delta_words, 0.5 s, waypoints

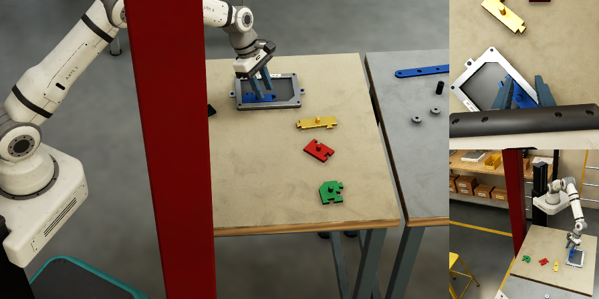R 86 1443 1510, 34 91 -25, -59 -1 -81, 34. Base. Camera 1517, -1 75 67, 100 2 0

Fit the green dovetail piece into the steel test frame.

R right 88 up 23 near 167 tipnear 1 cw 20 tipright 1 B500500500
